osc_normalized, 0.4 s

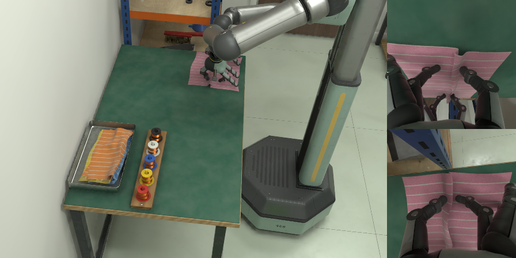R 418 -136 16, 5 -27 -96, -100 -2 -4, 15, tips 0 -18 143, 23 99 132, 0 15 143, -23 99 132. L 418 22 20, 4 -27 -96, 100 1 4, 38, tips 0 25 145, 23 -103 129, 0 -30 147, -23 -102 129. Base. Camera 329 1598 1294, 7 -70 -71, -99 -14 4

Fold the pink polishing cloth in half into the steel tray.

[0.072, -0.003, -0.001, 0.002, -0.003, 0.001, 0.46, 0.000, -0.108, 0.034, 0.000, 0.043, -0.036, 0.000, 0.108, 0.040, 0.000, 0.049, -0.038, 0.068, 0.005, -0.004, 0.000, 0.000, 0.000, 1.00, 0.000, -0.088, -0.024, 0.000, 0.047, 0.034, 0.000, 0.121, -0.039, 0.000, 0.051, 0.042, 0.000, 0.000, 0.000]
